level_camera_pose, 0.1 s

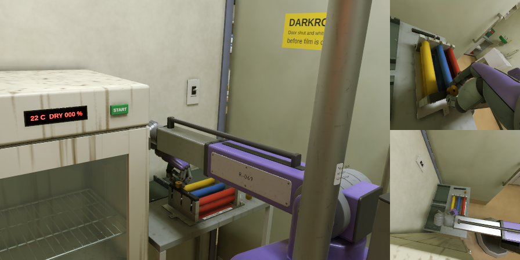R -35 539 1191, 0 100 0, 100 0 -8, 21, tips 16 29 122, 24 64 122, 6 65 122, -8 29 64, -17 31 57. Base. Camera 652, 1 26 96, 100 -5 0
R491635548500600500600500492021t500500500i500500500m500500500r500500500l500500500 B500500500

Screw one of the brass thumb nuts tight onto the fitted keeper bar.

R491634548500600500598500520022i500501500m500501500r499500500l500500501
